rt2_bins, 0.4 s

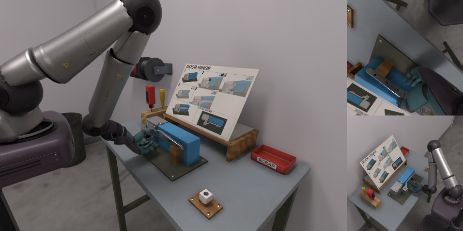R 431 -9 85, 100 1 0, 0 0 -100, 44, tips 15 17 124, 21 77 126, 4 76 125, -12 77 122, -28 79 109. Base. Camera 116 -547 416, 57 74 -35, 79 -61 -1

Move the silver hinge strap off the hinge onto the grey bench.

0 148 138 127 128 134 126 137 128 128 128 128 128 128 128 128 128 128 128 128 128 128 128 128 128 128
